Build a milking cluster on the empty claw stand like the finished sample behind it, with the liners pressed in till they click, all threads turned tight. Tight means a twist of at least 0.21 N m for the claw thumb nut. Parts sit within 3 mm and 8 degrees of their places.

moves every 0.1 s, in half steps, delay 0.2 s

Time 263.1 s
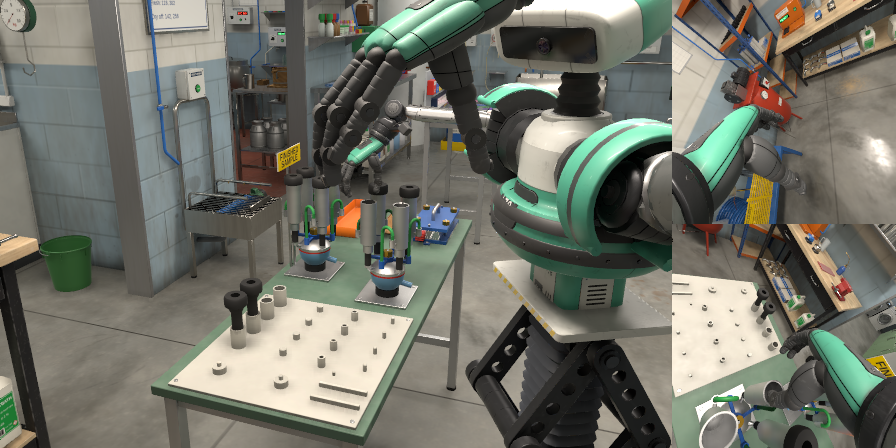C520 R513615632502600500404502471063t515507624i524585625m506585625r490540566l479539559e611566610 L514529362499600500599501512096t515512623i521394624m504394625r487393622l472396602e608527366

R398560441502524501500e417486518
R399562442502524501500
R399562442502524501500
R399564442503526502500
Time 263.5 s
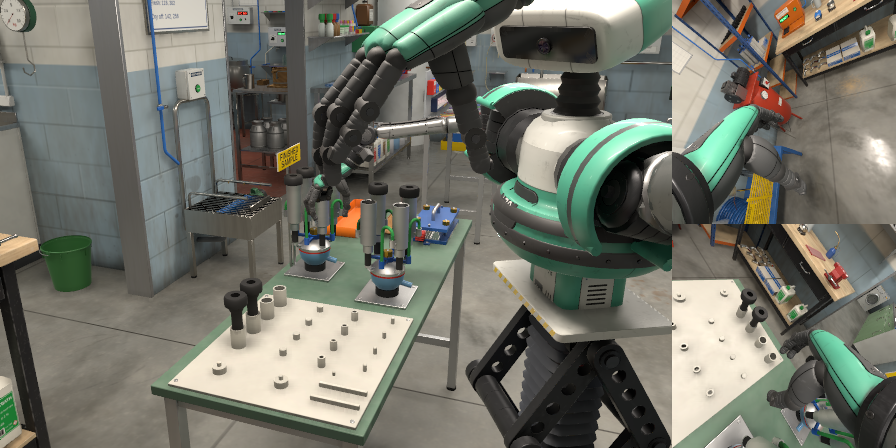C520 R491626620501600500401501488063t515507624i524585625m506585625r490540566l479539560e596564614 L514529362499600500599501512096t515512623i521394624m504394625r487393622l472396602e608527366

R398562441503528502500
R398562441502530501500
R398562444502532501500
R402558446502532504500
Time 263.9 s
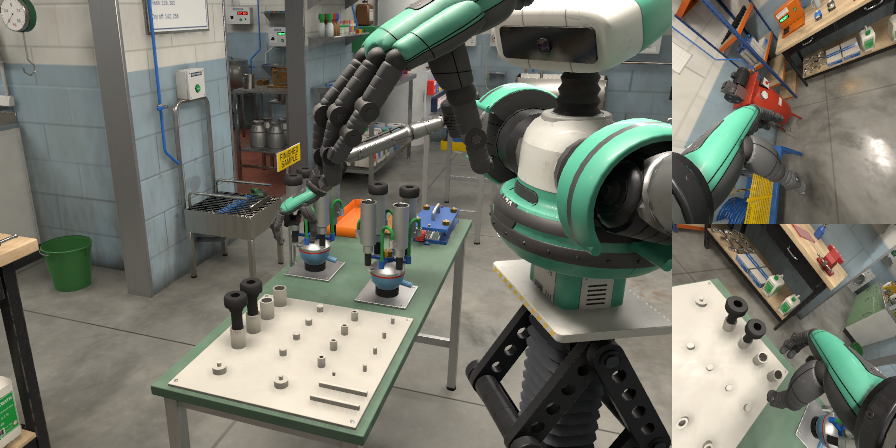C520 R470639607501600500400501506063t515507624i524585625m506585625r490540566l479539560e573562614 L514529362499600500599501512096t515512623i521394624m504394625r487393622l472396602e608527366

R414550452502530504500e388514444
R431540460503524502500
R458520480503514502500
R487508494
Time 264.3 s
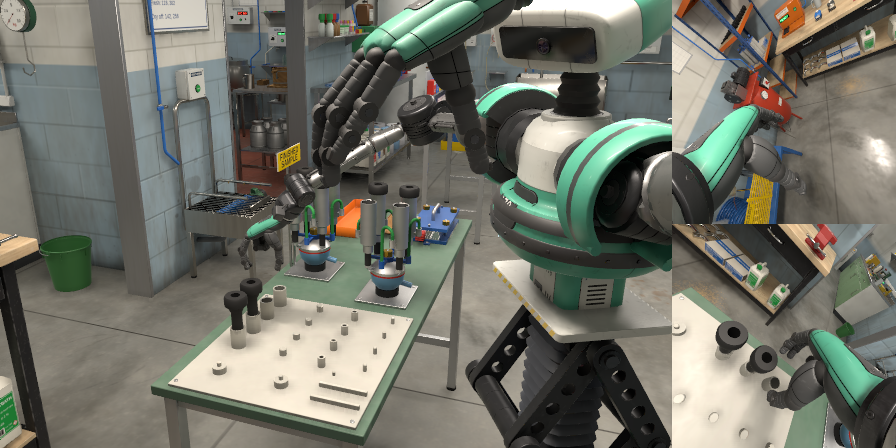C520 R450651595501600499404501528063t515507624i524585625m506585625r490540566l479539560e548564605 L514529362499600500599501512096t515512623i521394624m504394625r487393622l472396602e608527366

hold
R502498501
hold
hold
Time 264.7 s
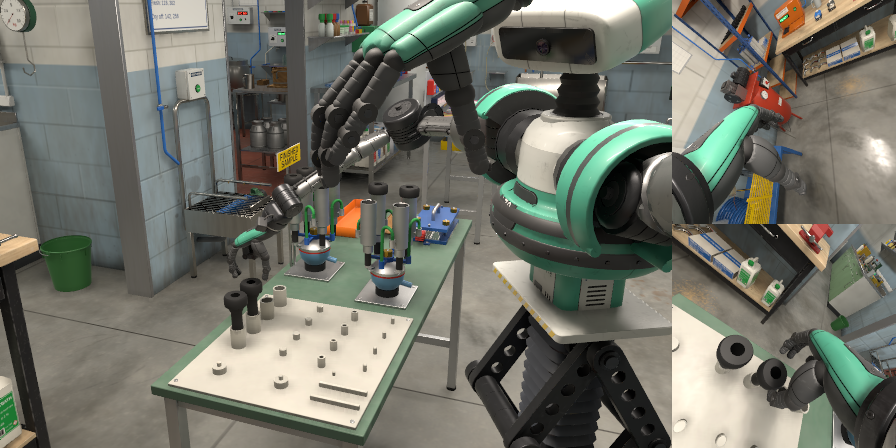C520 R445654592500600500406500534063t515507624i524585625m506585625r490540566l479539560e541565600 L514529362499600500599501512096t515512623i521394624m504394625r487393622l472396602e608527367

hold
R499498502
hold
hold
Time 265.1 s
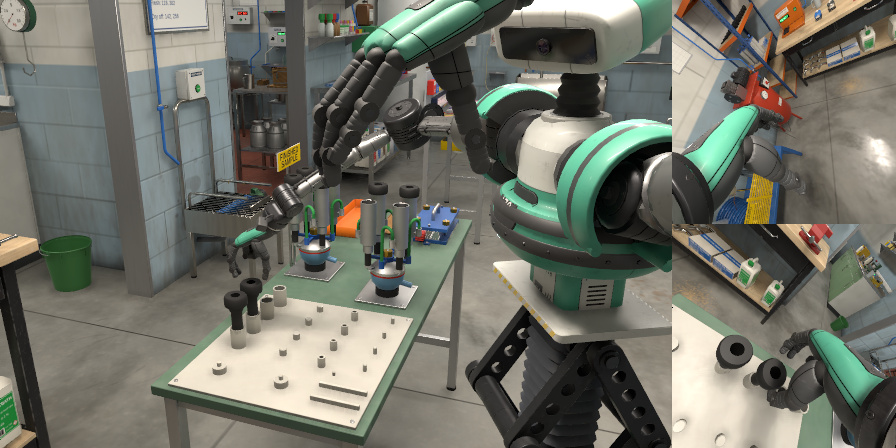C520 R445654592500600500406500534063t515507624i524585625m506585625r490540566l479539560e541565600 L514529362499600500599501512096t515512623i521394624m504394625r487393622l472396602e608527367

R500500500
hold
R498506499
R497516498
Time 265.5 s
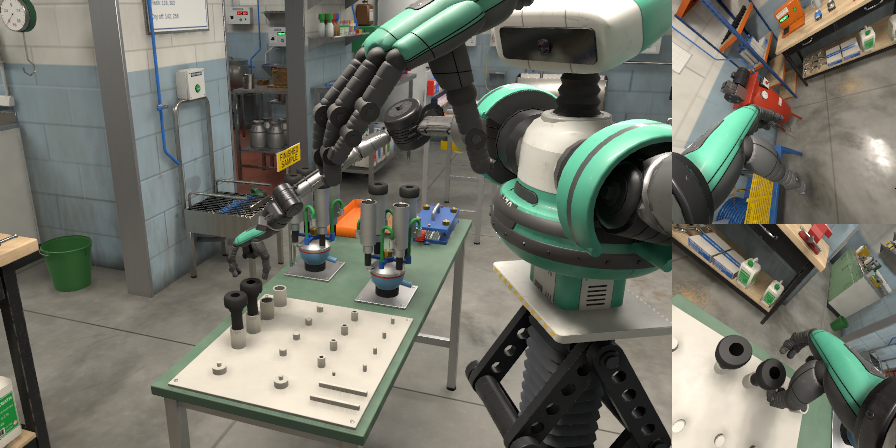C520 R445654593500600500406500534063t515507624i524585625m506585625r490540566l479539560e541565600 L514529362499600500599501512096t515512623i521394624m504394625r487393622l472396602e608527367

R497526498
R500532500
R500528500
R501522498
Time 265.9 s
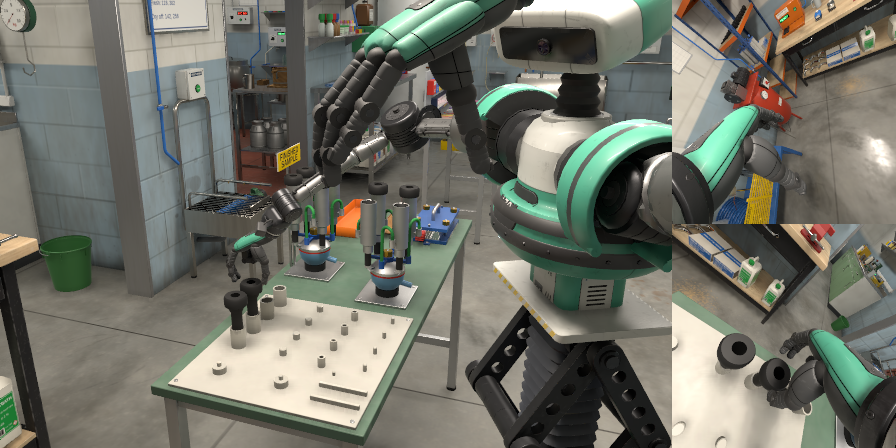C520 R444658592500600500406500534063t515507624i524585625m506585625r490540566l479539560e540566599 L514529362499600500599501512096t515512623i521394624m504394625r487393622l472396602e608527367

R500512500
R502506501
hold
hold
